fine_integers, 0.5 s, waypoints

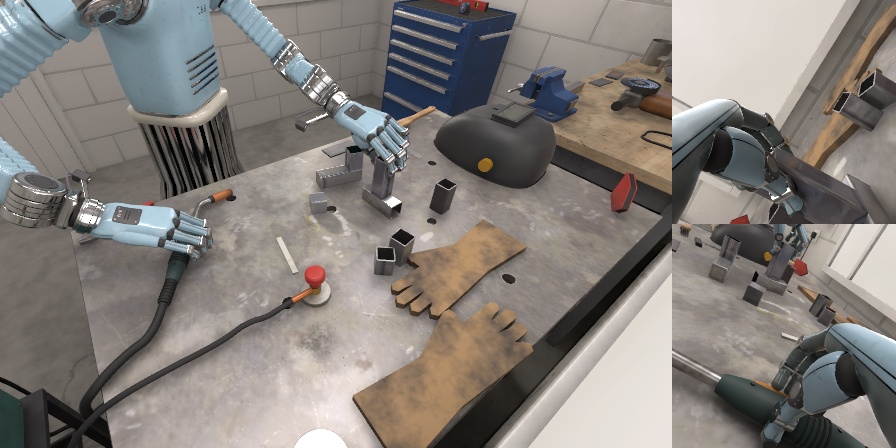R 191 -407 27, 0 22 -98, 97 25 5, 43, tips 16 60 127, 25 118 127, 7 121 127, -11 117 123, -27 119 106. L 583 -173 118, 44 5 -89, -66 70 -29, 36, tips 17 -63 127, 25 -116 128, 7 -116 128, -11 -108 122, -28 -109 106. Camera 569 -826 534, -11 72 -68, 99 16 2
19129,-40687,2738,-18317,-23675,-2556,4340,1608,5966,12746,2473,11819,12712,662,12094,12695,-1115,11682,12282,-2717,11885,10626,58256,-17337,11797,-10620,24728,-1827,3634,1677,-6294,12694,2476,-11566,12779,698,-11589,12763,-1129,-10754,12231,-2794,-10913,10624

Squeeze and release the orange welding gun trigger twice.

19082,-40783,2806,-18367,-23647,-2602,1995,1651,7917,12418,2364,10181,12514,668,10679,12580,-1113,10688,12282,-2727,11028,10628,58261,-17347,11798,-10621,24733,-1806,2132,1716,-7103,12589,2459,-10710,12645,672,-10868,12625,-1120,-10663,12207,-2788,-10895,10622
